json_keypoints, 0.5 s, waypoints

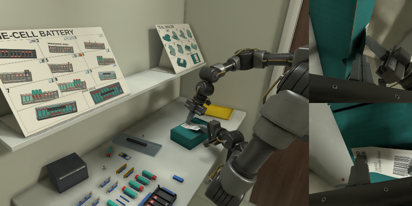R 575 35 81, 24 27 -93, -97 0 -25, 0. L 479 43 85, 93 -29 -23, 24 0 97, 0. Base. Camera -10 840 613, 67 -63 -39, -68 -73 0
{"right": {"points": [547.1, 2.4, 192.4, 585.1, 35.3, 83.0, 565.7, 35.3, 78.1]}, "left": {"points": [367.8, 78.1, 113.2, 481.5, 42.7, 95.1, 476.6, 42.8, 75.6]}, "base": [0.0, 0.0, 0.000]}

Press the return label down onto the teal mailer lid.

{"right": {"points": [547.9, 2.1, 184.9, 585.4, 34.3, 75.1, 565.7, 34.5, 70.3]}, "left": {"points": [367.6, 77.6, 113.6, 482.8, 42.5, 101.1, 474.6, 42.5, 69.0]}, "base": [0.0, 0.0, 0.001]}
